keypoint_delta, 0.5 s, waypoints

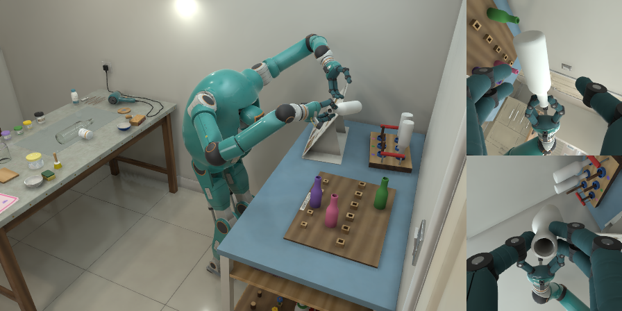R 381 656 1430, 85 19 50, -34 91 23, 15, tips 0 -17 145, 12 13 145, -12 17 146. L 462 628 1592, 26 39 -88, 26 -91 -32, 71, tips 0 44 145, 12 -44 146, -12 -43 146. Base. Camera 1037, -1 51 86, 100 1 0

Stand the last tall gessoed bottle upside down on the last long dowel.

R494498494494502505505475500t500522490i500485495m500482493 L498504492505493499492500495t500501500i500500500m500499500 B500500500
